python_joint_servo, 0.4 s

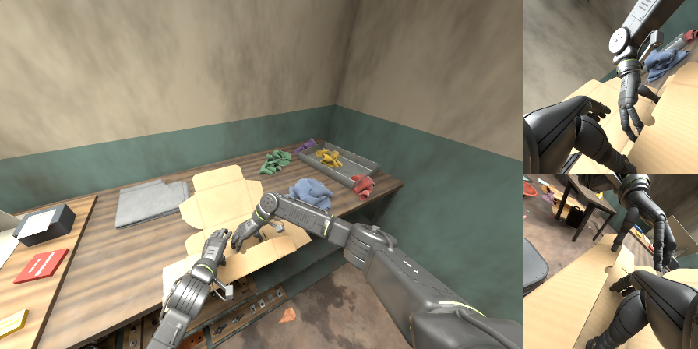R joints 53 26 -66 73 92 -67 -68, 513 -55 813, 1 2 -100, -17 98 2, 81, tips 13 -8 102, 17 82 106, 3 91 105, -11 90 102, -24 88 86. L joints 1 14 -33 120 -10 -46 24, 477 22 874, 50 -21 -84, -79 29 -54, 81, tips 14 8 104, 18 -89 104, 3 -90 105, -10 -90 102, -24 -88 86. Torso joints 727. Base. Head -13 36. Camera 132 -21 1413, 79 -18 -59, -22 -97 0
right.servo_j([0.932, 0.459, -1.155, 1.271, 1.610, -1.171, -1.183])
right.gripper.move(0.081)
right.move_thumb(0.013, -0.008, 0.102)
right.move_index(0.017, 0.082, 0.106)
right.move_middle(0.003, 0.091, 0.105)
right.move_ring(-0.011, 0.090, 0.102)
right.move_little(-0.024, 0.088, 0.086)
left.servo_j([0.009, 0.250, -0.576, 2.098, -0.170, -0.802, 0.421])
left.gripper.move(0.081)
left.move_thumb(0.014, 0.008, 0.104)
left.move_index(0.018, -0.089, 0.104)
left.move_middle(0.003, -0.090, 0.105)
left.move_ring(-0.010, -0.090, 0.102)
left.move_little(-0.024, -0.088, 0.086)
torso.move(0.727)
base.move(0.000, 0.000, 0.000)
head.move(-0.225, 0.629)

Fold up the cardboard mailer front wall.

right.servo_j([0.929, 0.451, -1.168, 1.256, 1.601, -1.177, -1.189])
right.gripper.move(0.069)
right.move_thumb(0.015, -0.006, 0.103)
right.move_index(0.018, 0.085, 0.105)
right.move_middle(0.007, 0.084, 0.107)
left.servo_j([-0.164, 0.461, -0.488, 2.291, 0.116, -0.744, 0.488])
left.move_thumb(0.007, 0.008, 0.103)
torso.move(0.725)
